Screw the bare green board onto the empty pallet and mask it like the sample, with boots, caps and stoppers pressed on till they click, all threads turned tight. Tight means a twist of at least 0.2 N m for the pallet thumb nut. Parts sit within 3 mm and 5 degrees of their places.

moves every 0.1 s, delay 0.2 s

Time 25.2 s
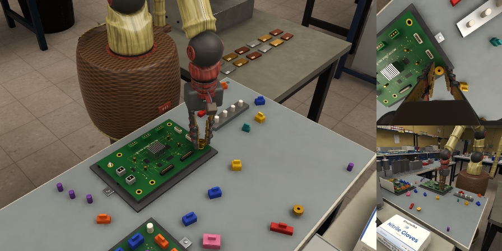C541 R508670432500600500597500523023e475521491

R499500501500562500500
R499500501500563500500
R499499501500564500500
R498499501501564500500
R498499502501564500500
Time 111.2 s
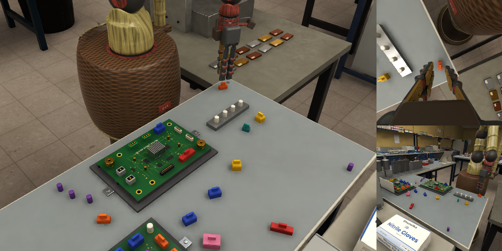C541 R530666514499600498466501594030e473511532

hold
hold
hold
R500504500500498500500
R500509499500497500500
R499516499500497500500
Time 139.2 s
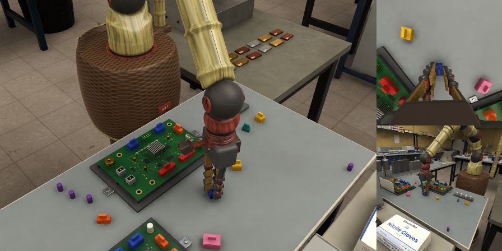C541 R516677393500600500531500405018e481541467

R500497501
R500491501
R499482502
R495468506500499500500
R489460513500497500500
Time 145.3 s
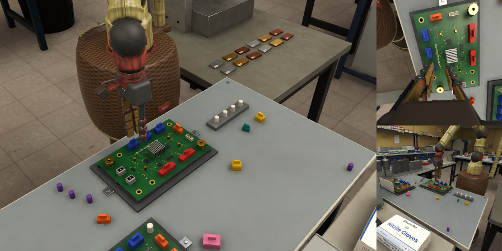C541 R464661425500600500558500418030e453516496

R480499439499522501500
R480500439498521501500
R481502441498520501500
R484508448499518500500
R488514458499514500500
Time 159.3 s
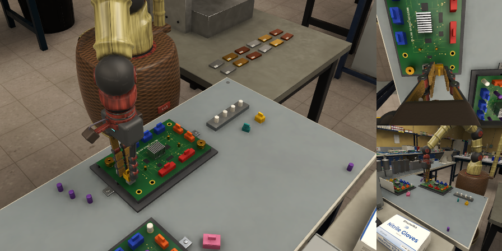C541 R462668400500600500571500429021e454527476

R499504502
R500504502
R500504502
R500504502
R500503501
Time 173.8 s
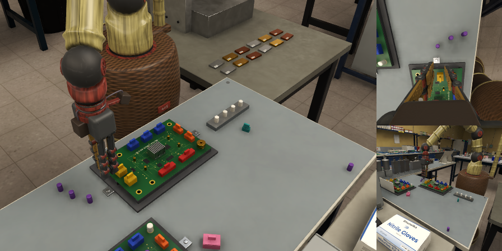C541 R445662397500600500429500571028e446525477

R492511493
R498506500
hold
hold
hold
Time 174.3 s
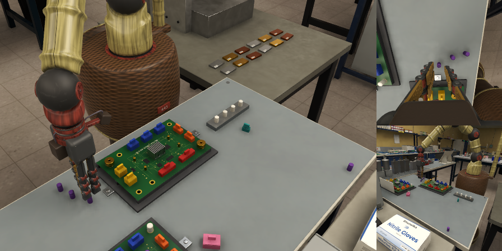C541 R437668388500600500429500571028e442532469

hold
R501503500
R501508500500501500500
R500514501
R500515501500500500479
R500514502
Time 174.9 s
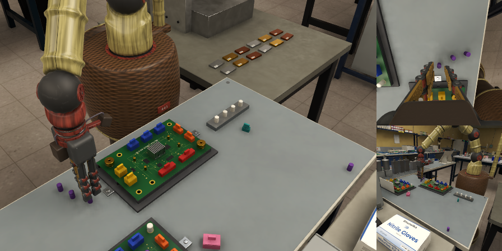C541 R437670388500600500429500571028e442533468

R500509502499500500472
R500505502
hold
hold
hold
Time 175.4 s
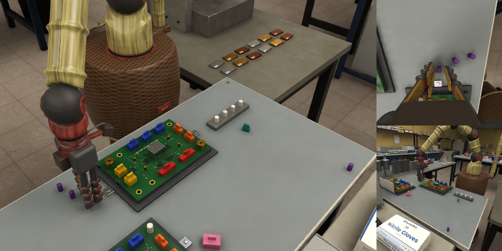C541 R437677388500600500430500571026e442536465

hold
hold
hold
R500497502
R500490502
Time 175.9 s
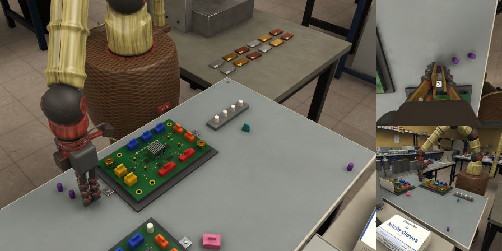C541 R437677388500600500430500571011e442536465

R501481502
R505468506
R510460513
R520461525
R529469537
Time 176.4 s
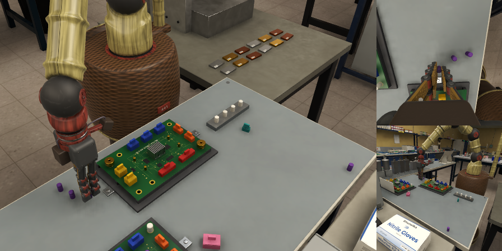C541 R438671389500600500430500571010e443532468

R537483546
R541495550
R538508547
R531514538
R520516525
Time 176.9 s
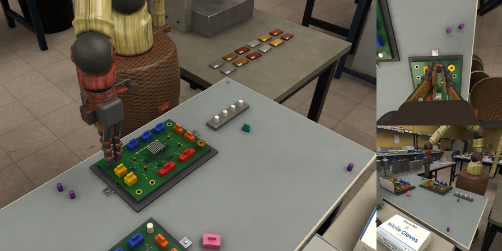C541 R450658404500600499430501571010e450520486

R511514514
R504508507
hold
R500498501
hold
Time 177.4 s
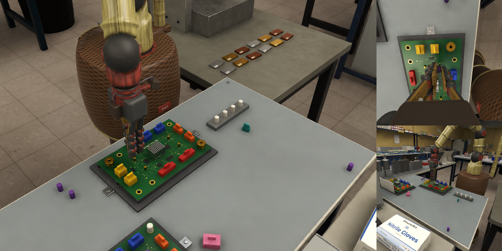C541 R462665418500600500430500571010e453520489

hold
R500500501
R499501502
R499503503
R500503502
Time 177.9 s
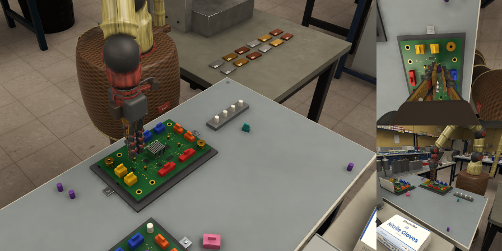C541 R462666418500600500430500571010e453520489

R500504502
R500504501
R500504501
R500504501
R500504502
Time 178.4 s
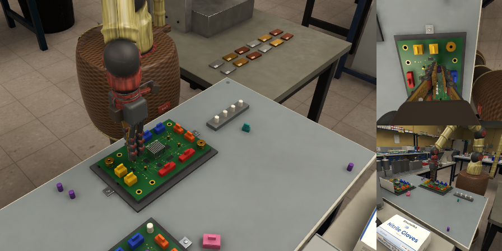C541 R462669418500600500430500571010e454521487

R500504502
R500503502
R500503501
R500505501
R500507501
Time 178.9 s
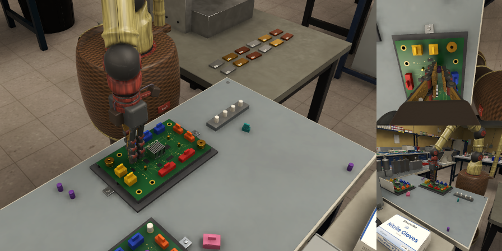C541 R462671418500600500430500571010e454522486

R500509502
R500511502
R500512502
hold
hold
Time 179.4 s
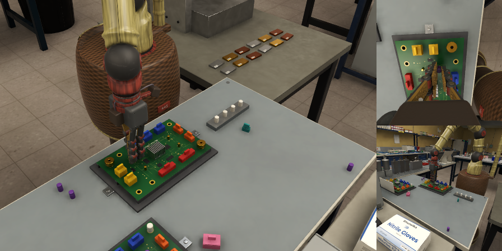C541 R462671418500600499430500571010e454522485

R500505501
R500500501500499500510
R500498501
hold
hold
hold
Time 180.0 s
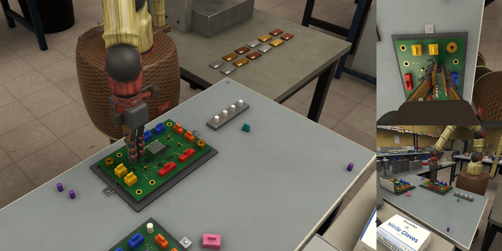C541 R462671418499600500429499571010e454522485

hold
R500497503
R499491502
R496484499500500500509
R487477491
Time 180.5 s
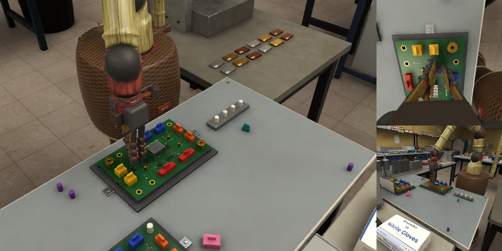C541 R462671418500600500429500570020e454522486

R476474483
R462479473
R452487466
R446495462500501500500
R446501462
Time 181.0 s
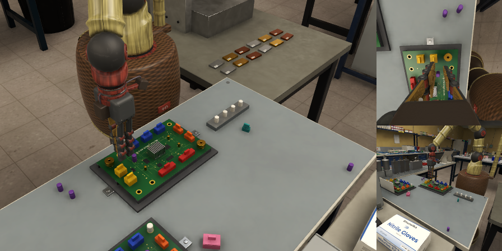C541 R453661412500600500429500570023e449520487

R453509467
R463514474
R476516485
R487513492
R495508499
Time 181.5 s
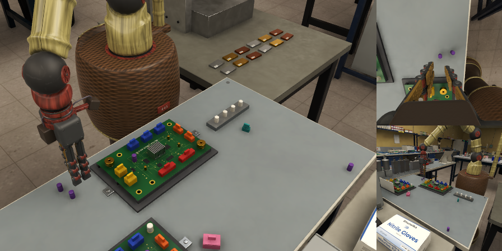C541 R429664394501600501430500571029e439528474

R499502500
hold
hold
R500503501
R500508501
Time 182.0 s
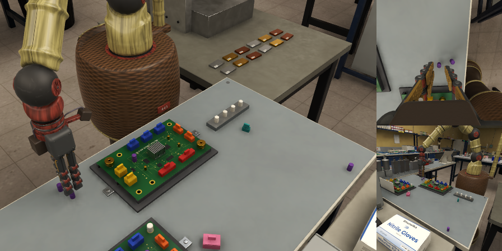C541 R425668391500600500430500571029e437531471

R501514502
R501516501500500500478
R500514502
R500510502500500500471
R500504502
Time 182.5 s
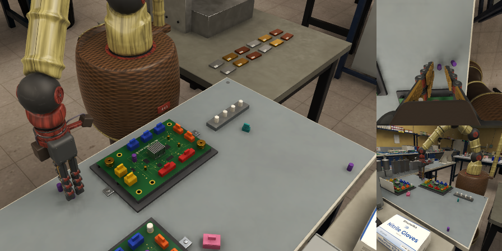C541 R425673391500600500430500571029e437534468

hold
R500498501
hold
hold
hold
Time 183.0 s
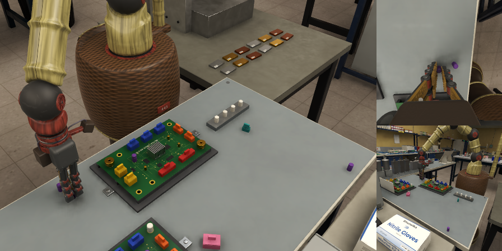C541 R425677391500600500430500571011e436535467

hold
R500497501
R500491501
R501482502
R505470504
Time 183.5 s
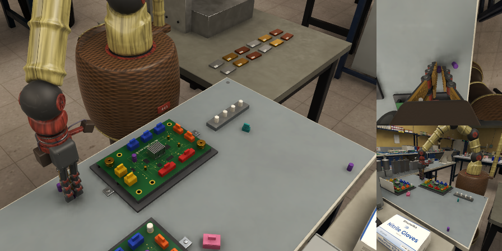C541 R425677391500600500430500571010e436535467

R512462507
R525461511
R538468517
R550481521500499500500
R556491524
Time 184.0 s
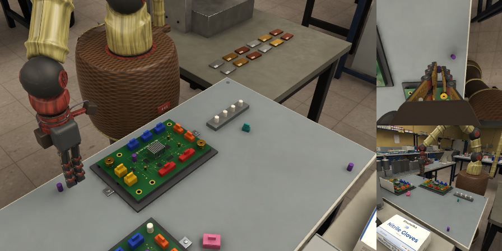C541 R430663393500600500430500571010e440527474

R559499526
R558502526
R551509523
R540514518
R525516512
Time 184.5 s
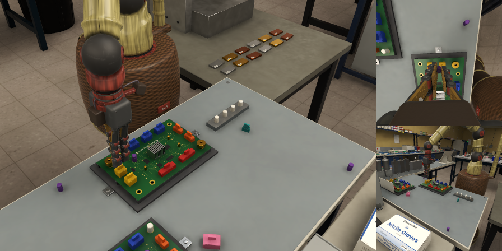C541 R458659405499600499429500571010e452521484

R513514507
R505508504
hold
hold
hold
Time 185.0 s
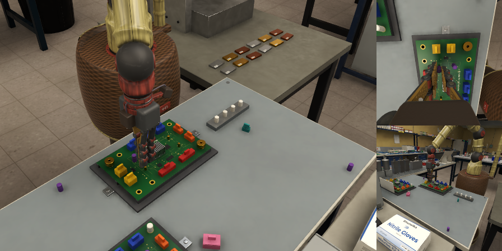C541 R470666410500600500429500571010e457523483

hold
R500499501
R500501501
R500503502
R500504502
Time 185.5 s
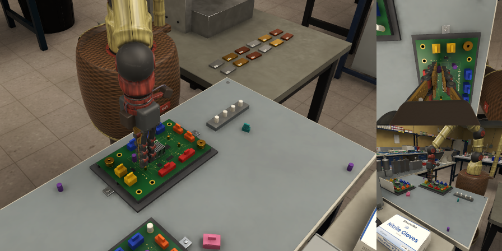C541 R470666410500600500429500571010e457523483

R500503502
R500503502
R500504502
R500505502
R500505501
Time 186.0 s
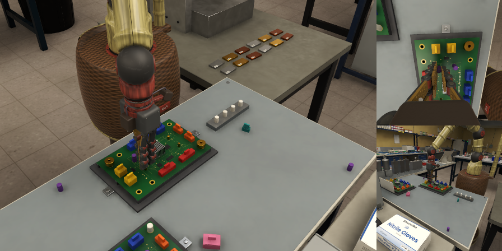C541 R470668410500600500429500571010e457523482

R500504501
R500504502
R500503501
R500505502
R500507502
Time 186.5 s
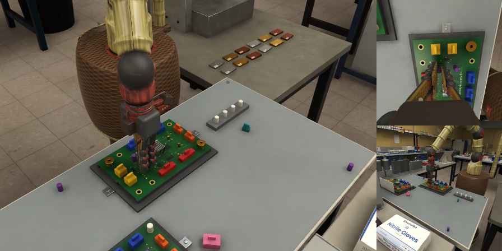C541 R470671410500600500429500571010e458525481

R500509502
R500511502
R500511501
hold
hold
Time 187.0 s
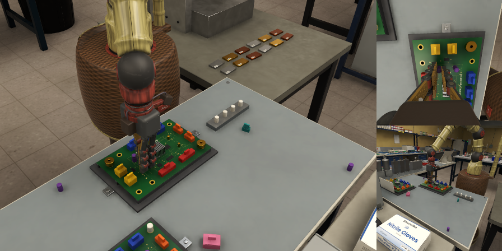C541 R470671410500600500429500571010e458525480

R500505502
R500500502500500500510
R500498502
hold
hold
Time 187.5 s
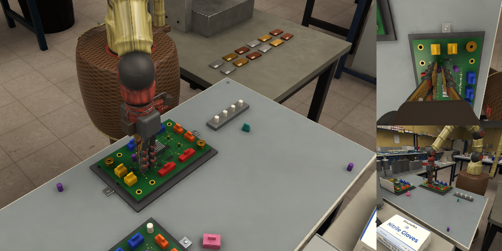C541 R470671410499600501429499571010e458525480

R500498502
hold
R500497502
R500491501
R499483501
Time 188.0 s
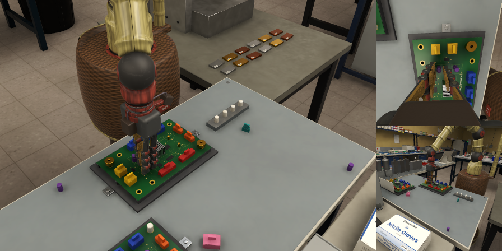C541 R470671410500600500429500571020e458525480

R493472499
R485465498500500500509
R471465494
R459472492
R447484488
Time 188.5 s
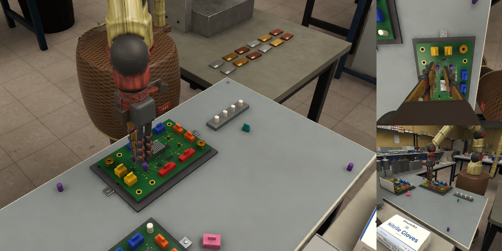C541 R466660409500600500429500570020e456521485

R441492485
R438499486
R438500486
R441506488
R446512488
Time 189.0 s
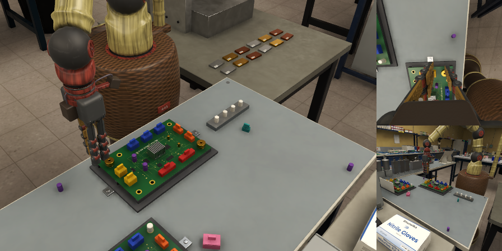C541 R438654402501600500429500571029e445520485

R458523492
R471528494
R486526498
R495518500
R500509501
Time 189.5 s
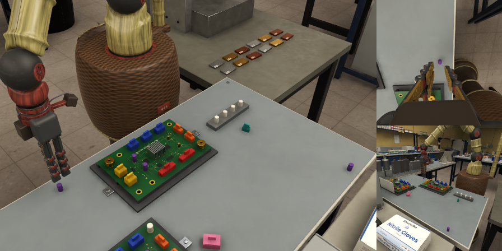C541 R416664397500600501429500571029e434527476

hold
hold
hold
R500503502
R501508502
R501514502
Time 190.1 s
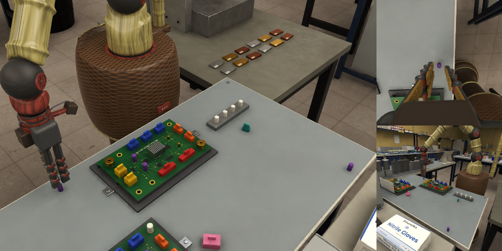C541 R416668397500600500429500571029e433529474

R501516501500501500478
R500514501
R500509501499500500471
R500504502
hold
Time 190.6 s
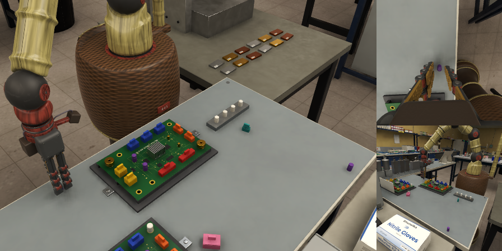C541 R416675397500600501430499571029e432533470

hold
hold
hold
hold
hold
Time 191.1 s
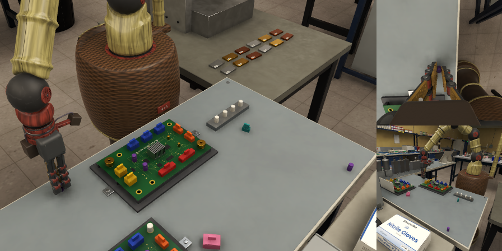C541 R416676397500600500429500571011e432533470

R500497501
R500491501
R501481502
R506468505
R513460510
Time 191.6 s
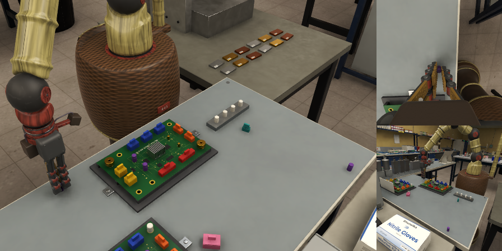C541 R416676397500600500429500571010e432533470

R526461518
R538470526
R549483532
R555492535501500499500
R558498537
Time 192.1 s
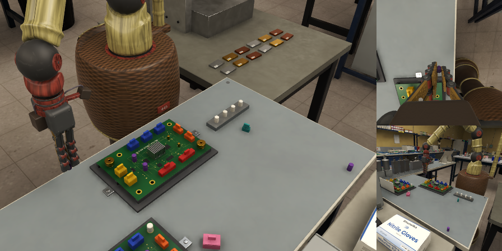C541 R426660403499600499429500571010e438522482

R558499538
R558499539
R558498539
R558500539
R557503537
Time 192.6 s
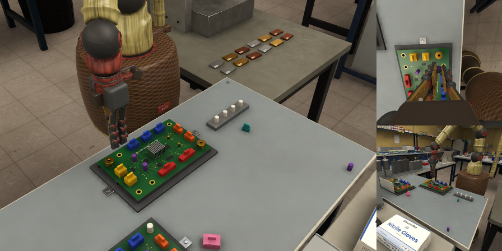C541 R454658421499600499430500571010e450515496

R550509533
R541514526
R526516518
R514515510
R505509504
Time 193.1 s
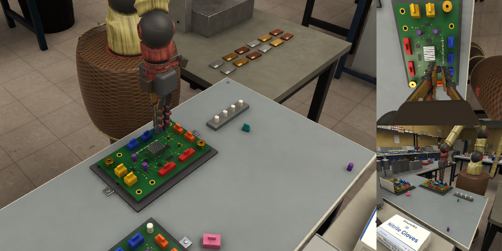C541 R481661438499600499429500571010e459514504

hold
hold
hold
hold
R500500502
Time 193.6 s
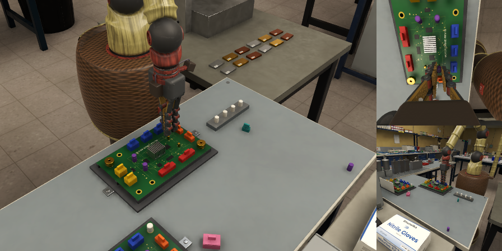C541 R484666440500600500430500571010e461515502

R500502502
R499504502
R499504501
R499504501
R500504501
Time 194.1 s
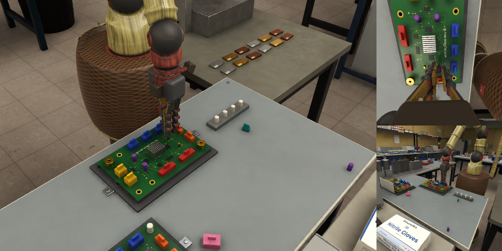C541 R485667441500600500429500571010e462515501

R500505501
R500504501
R500504501
R500504501
R500504501
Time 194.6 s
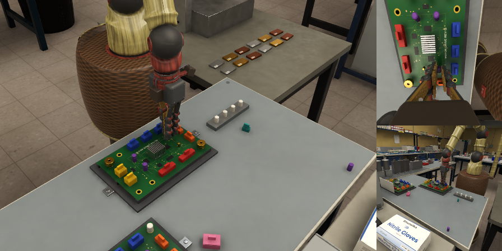C541 R485670441500600500429500571010e462517499

R500504501
R500506501
R500508501
R499510501
R500512501
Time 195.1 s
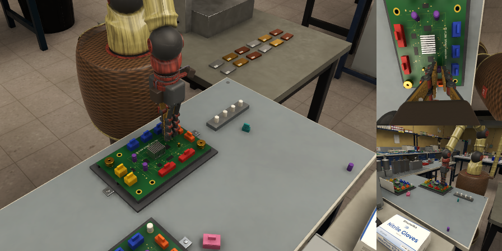C541 R485671441500600500429500571010e463518498

hold
hold
R500505501
R500500501500500500510
R500498501
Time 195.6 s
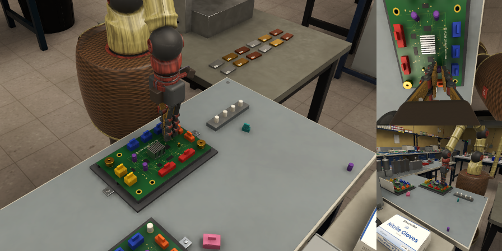C541 R484671441500600500429500571010e463518498

hold
hold
hold
R499498502
R499497502
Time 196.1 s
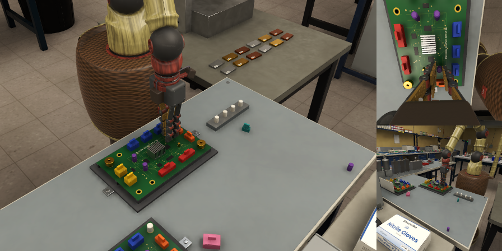C541 R485671441500600500429500571020e463518498

R499491501
R502484500500500500509
R510476498
R521472497
R537474493
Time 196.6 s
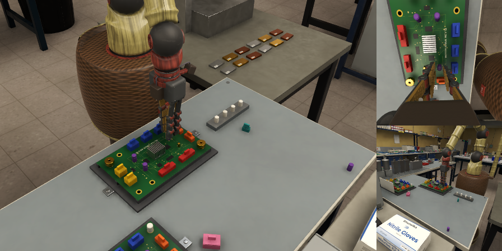C541 R485667441500600500429500571020e462516501

R550481491
R559491489
R562496488
R562499489
R562499489
